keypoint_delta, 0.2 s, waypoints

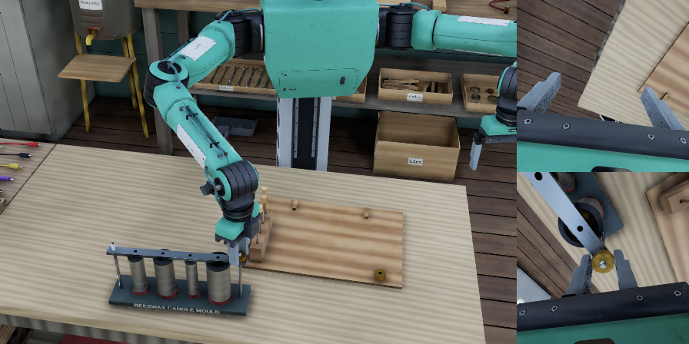R -50 988 1041, 0 100 0, 52 0 86, 30. L 567 875 1234, 0 100 0, -100 0 -8, 110. Camera 1923, 0 59 81, 100 1 0

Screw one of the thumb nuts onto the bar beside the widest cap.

R501499500494501488507501514 L500500500500500500500500500
